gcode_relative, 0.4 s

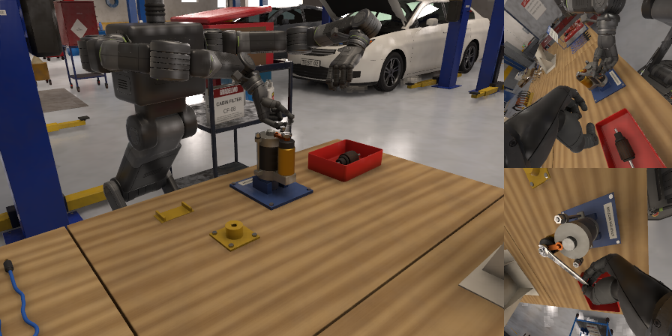R 459 143 1009, 89 40 -22, -14 -22 -96, 0, tips 15 44 123, 23 60 125, 7 57 125, -11 43 56, -22 42 51. L 519 312 1073, 0 0 -100, 5 100 0, 15, tips 17 -26 107, 17 -68 108, 6 -43 74, -10 -40 66, -21 -39 60. Base. Camera 1147 -740 1312, -64 66 -39, 72 69 -2

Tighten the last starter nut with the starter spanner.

T1 G91 G1 X22.3 Y13.5 Z0.2 A-0.1 B-0.1 C-11.3 S0.0
T2 G91 G1 X0.1 Y0.4 Z-0.2 A0.0 B0.0 C0.0 S15.2
